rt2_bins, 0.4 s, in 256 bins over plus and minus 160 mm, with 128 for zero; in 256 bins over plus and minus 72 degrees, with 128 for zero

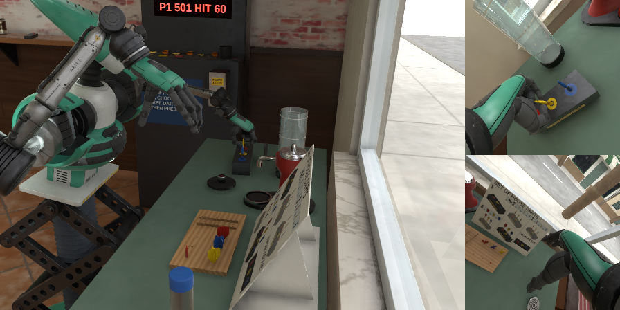R 402 -326 406, 0 0 -100, 100 0 0, 96, tips 15 -12 123, 21 106 124, 4 106 125, -13 107 122, -28 104 102. L 461 458 78, -2 10 -99, -100 -2 2, 5, tips 18 -32 106, 18 -62 108, 6 -43 74, -10 -40 66, -21 -39 59. Base. Camera 662 -1153 669, -14 92 -36, 99 16 2

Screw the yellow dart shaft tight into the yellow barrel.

0 128 128 128 128 128 128 0 128 128 128 128 128 128 128 128 128 128 128 128 128 128 128 125 127 128 128 127 206 241 128 128 128 128 128 128 128 128 128 128 128 128 128 128 128 128 128 128
